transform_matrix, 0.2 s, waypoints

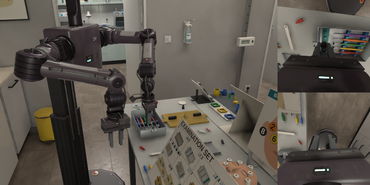R 420 -327 156, -4 -2 -100, -67 -74 4, 30. L 454 -6 98, 0 -1 -100, -56 83 -1, 21. Base. Camera 806 -1031 709, -34 86 -38, 93 36 -3
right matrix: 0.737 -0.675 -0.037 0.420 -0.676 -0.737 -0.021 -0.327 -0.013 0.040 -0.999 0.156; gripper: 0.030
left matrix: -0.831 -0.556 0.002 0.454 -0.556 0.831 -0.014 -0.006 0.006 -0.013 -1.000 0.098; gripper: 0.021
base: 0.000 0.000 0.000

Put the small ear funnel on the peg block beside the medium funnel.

right matrix: 0.737 -0.675 -0.036 0.420 -0.676 -0.737 -0.022 -0.326 -0.012 0.041 -0.999 0.156
left matrix: -0.831 -0.557 0.002 0.452 -0.557 0.831 -0.015 -0.002 0.006 -0.013 -1.000 0.090; gripper: 0.000
